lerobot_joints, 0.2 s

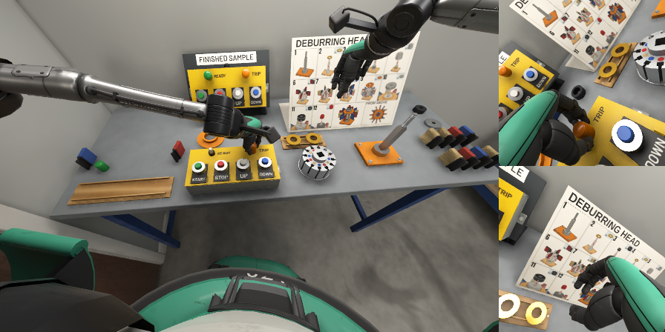R joints 113 47 -103 97 72 -65 56, 593 -168 203, 1 1 -100, 100 1 1, 25, tips 15 27 125, 24 67 126, 6 67 126, -10 40 66, -21 39 59. L joints 107 44 -116 123 47 -57 80, 459 59 72, 2 -2 -100, -96 29 -3, 17, tips 16 -30 124, 23 -62 125, 5 -62 123, -10 -43 56, -22 -42 51. Torso joints 262. Base. Head 9 49. Camera 118 12 464, 56 10 -82, 15 -99 -2
{"right_j1.pos": 113.3, "right_j2.pos": 46.8, "right_j3.pos": -102.9, "right_j4.pos": 97.5, "right_j5.pos": 71.6, "right_j6.pos": -64.8, "right_j7.pos": 56.2, "right_grip.pos": 26, "right_thumb_x.pos": 14.8, "right_thumb_y.pos": 26.9, "right_thumb_z.pos": 124.7, "right_index_x.pos": 24.1, "right_index_y.pos": 66.5, "right_index_z.pos": 125.6, "right_middle_x.pos": 5.7, "right_middle_y.pos": 66.5, "right_middle_z.pos": 125.9, "right_ring_x.pos": -9.8, "right_ring_y.pos": 39.8, "right_ring_z.pos": 65.9, "right_little_x.pos": -21.2, "right_little_y.pos": 39.0, "right_little_z.pos": 59.5, "left_j1.pos": 107.2, "left_j2.pos": 43.9, "left_j3.pos": -115.5, "left_j4.pos": 123.1, "left_j5.pos": 46.9, "left_j6.pos": -56.6, "left_j7.pos": 79.8, "left_grip.pos": 18, "left_thumb_x.pos": 15.5, "left_thumb_y.pos": -30.3, "left_thumb_z.pos": 123.5, "left_index_x.pos": 23.1, "left_index_y.pos": -62.3, "left_index_z.pos": 124.9, "left_middle_x.pos": 4.6, "left_middle_y.pos": -62.3, "left_middle_z.pos": 123.3, "left_ring_x.pos": -10.2, "left_ring_y.pos": -43.4, "left_ring_z.pos": 55.8, "left_little_x.pos": -21.9, "left_little_y.pos": -42.0, "left_little_z.pos": 51.1, "t1.pos": 261.8, "forward.pos": 0.0, "left.pos": 0.0, "turn_left.pos": 0.0, "pan.pos": 8.5, "tilt.pos": 49.2}

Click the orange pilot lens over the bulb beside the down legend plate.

{"right_j1.pos": 113.2, "right_j2.pos": 46.4, "right_j3.pos": -102.9, "right_j4.pos": 96.8, "right_j5.pos": 71.8, "right_j6.pos": -64.7, "right_j7.pos": 55.8, "right_grip.pos": 26, "right_thumb_x.pos": 14.8, "right_thumb_y.pos": 26.9, "right_thumb_z.pos": 124.7, "right_index_x.pos": 24.1, "right_index_y.pos": 66.2, "right_index_z.pos": 125.6, "right_middle_x.pos": 5.7, "right_middle_y.pos": 66.8, "right_middle_z.pos": 125.9, "right_ring_x.pos": -9.8, "right_ring_y.pos": 40.3, "right_ring_z.pos": 65.9, "right_little_x.pos": -20.9, "right_little_y.pos": 38.9, "right_little_z.pos": 59.5, "left_j1.pos": 105.4, "left_j2.pos": 43.2, "left_j3.pos": -116.4, "left_j4.pos": 121.9, "left_j5.pos": 45.5, "left_j6.pos": -55.9, "left_j7.pos": 80.4, "left_grip.pos": 2, "left_thumb_x.pos": 20.1, "left_thumb_y.pos": -68.3, "left_thumb_z.pos": 105.5, "left_index_x.pos": 20.6, "left_index_y.pos": -43.3, "left_index_z.pos": 117.4, "left_middle_x.pos": 5.2, "left_middle_y.pos": -46.8, "left_middle_z.pos": 117.0, "left_ring_x.pos": -10.3, "left_ring_y.pos": -43.6, "left_ring_z.pos": 55.3, "left_little_x.pos": -21.5, "left_little_y.pos": -42.1, "left_little_z.pos": 51.2, "t1.pos": 261.1, "forward.pos": 0.0, "left.pos": 0.1, "turn_left.pos": 0.0, "pan.pos": 8.5, "tilt.pos": 49.1}
